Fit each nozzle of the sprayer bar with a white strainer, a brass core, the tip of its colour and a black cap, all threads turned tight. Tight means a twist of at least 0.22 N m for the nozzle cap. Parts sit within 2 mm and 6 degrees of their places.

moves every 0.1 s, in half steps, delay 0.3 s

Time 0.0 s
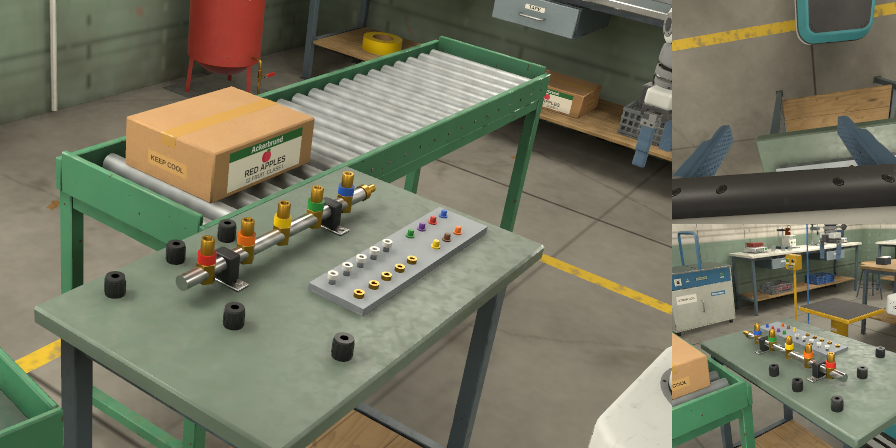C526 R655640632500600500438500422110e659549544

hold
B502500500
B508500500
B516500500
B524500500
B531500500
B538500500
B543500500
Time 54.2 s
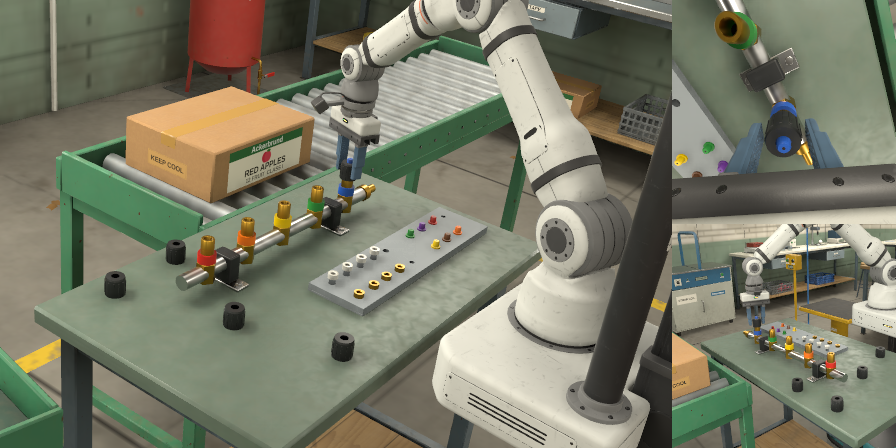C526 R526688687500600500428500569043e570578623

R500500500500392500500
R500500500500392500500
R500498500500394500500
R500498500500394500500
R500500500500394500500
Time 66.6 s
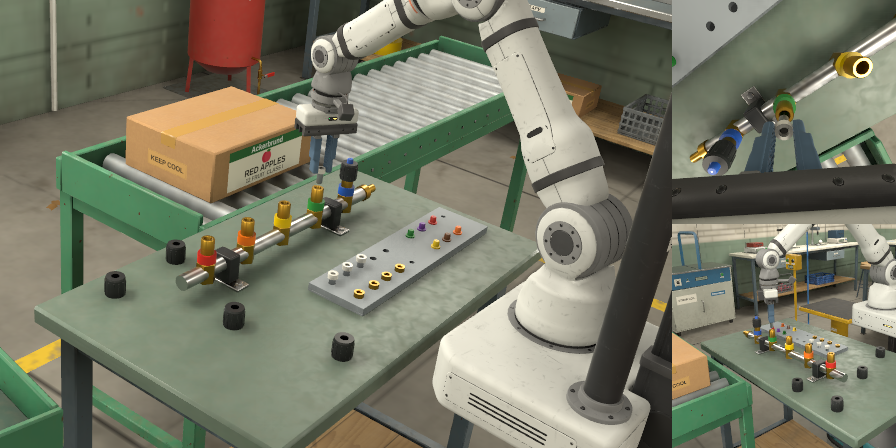C526 R511680665500600500410500456018e566570609

R500510500
R500512500
R500510500
R500510500
R500510500
R500510500
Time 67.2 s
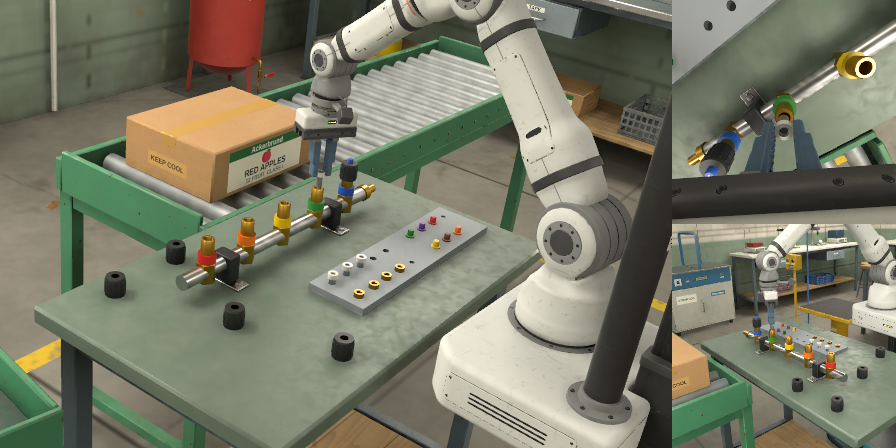C526 R511682666500600500410500456018e565571610

R500512500
R500512500
R500512500
R502510499
R502510499
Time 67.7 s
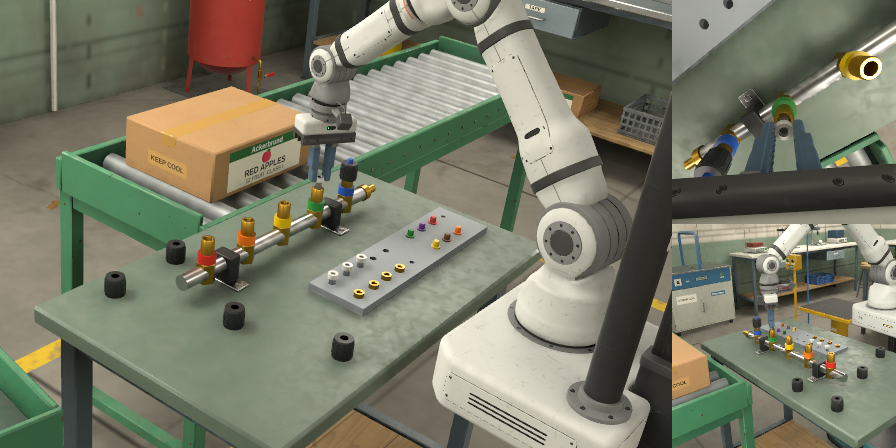C526 R511685666500600500410500456018e564572611

R500510500
R500512500
R500512500
R500500500
hold
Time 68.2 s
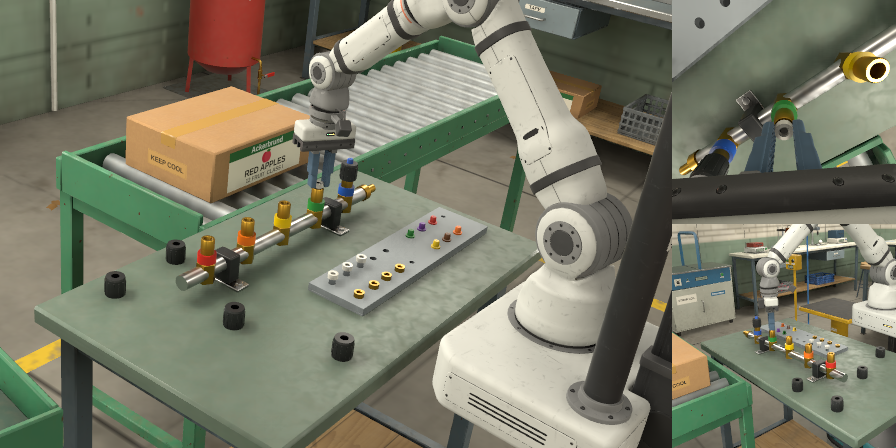C526 R511688665500600500410500456018e563573612

hold
hold
hold
hold
R500500500500500500511
hold
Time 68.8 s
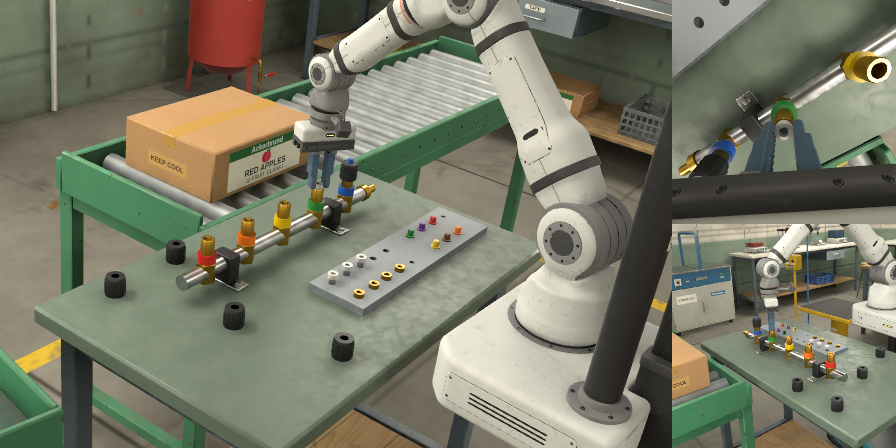C526 R511688665500600500410500456018e563573612

hold
hold
R500498500
R500488500500494500500
R502474499500486500500
R519472486500480500500
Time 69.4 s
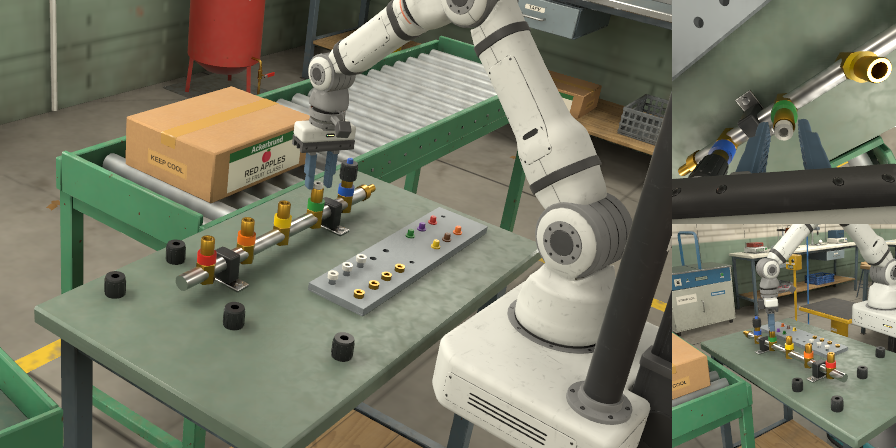C526 R511688666500600500410500456029e563574612

R542480469500480500500
R563496450500482500500
R578514437500482500500
R585530433500482500500
R585536433500480500500
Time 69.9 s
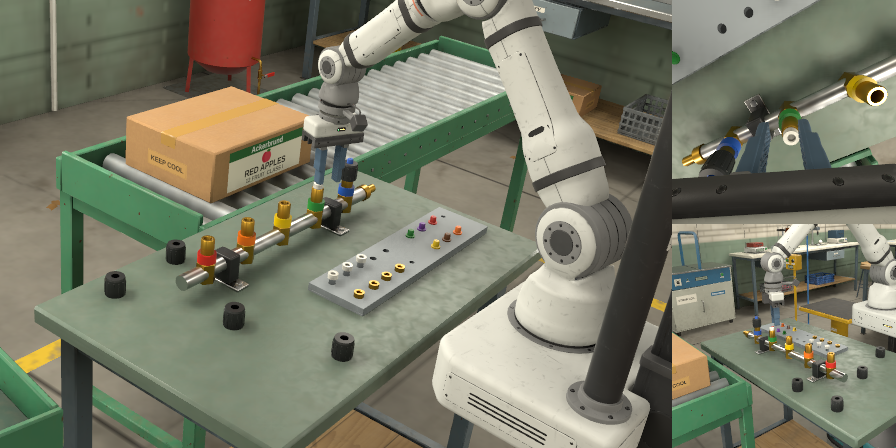C526 R519684659500600500418500442029e569567607

R582540433500480500500
R581544435499482498500
R578550440499482498500
R570556444500482500500
R553552457500482500500
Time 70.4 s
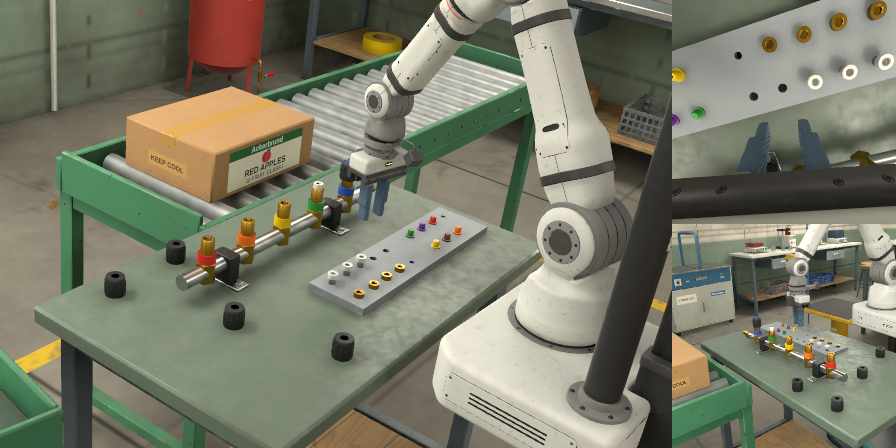C526 R542693642500600500430500429029e578559600

R533542474500482500500
R515524490499486498500
R505508496
hold
hold
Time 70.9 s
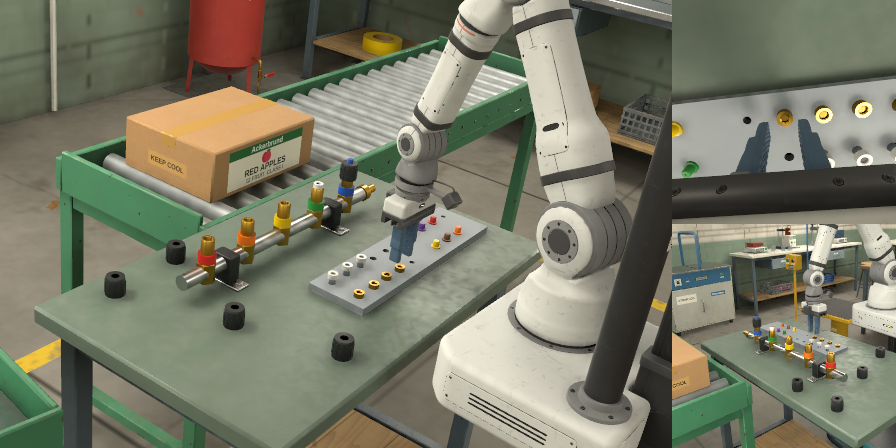C526 R554705632500600500442500419029e578561603

R500510500
R499518498
R499520498
R499518498
R500512500
R500506500
